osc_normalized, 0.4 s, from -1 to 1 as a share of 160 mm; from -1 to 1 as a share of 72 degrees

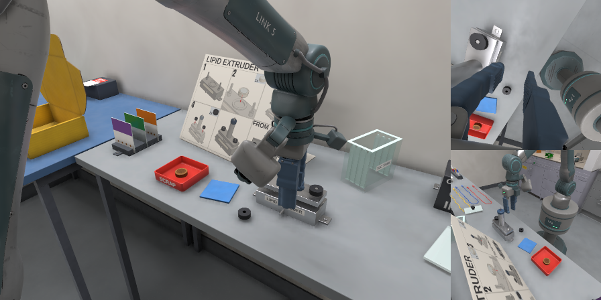R 474 -237 108, 1 0 -100, -98 18 -1, 41. Camera -7 -267 473, 84 26 -47, 28 -96 -4

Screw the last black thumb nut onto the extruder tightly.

[0.162, 0.420, -0.249, -0.003, -0.002, 0.569, 0.10]
